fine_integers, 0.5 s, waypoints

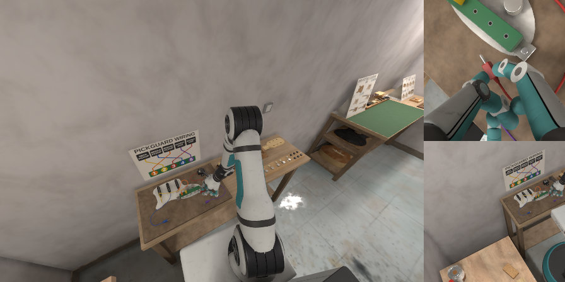R 468 24 896, 13 51 -85, -21 -82 -53, 38, tips 0 28 101, 10 -4 148, 16 21 108, -16 22 108, -13 -5 149. Base. Camera 20 154 1742, 69 -28 -67, -38 -93 0
46758,2421,89594,-25673,3258,-922,3829,0,2802,10054,1001,-403,14757,1573,2148,10794,-1597,2152,10776,-1287,-488,14861,0,0,0

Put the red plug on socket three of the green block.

46748,2437,90458,-25670,3255,-897,3797,0,2807,10046,-594,-450,13939,1572,2153,10807,-1599,2159,10785,272,-223,13982,-6,11,5
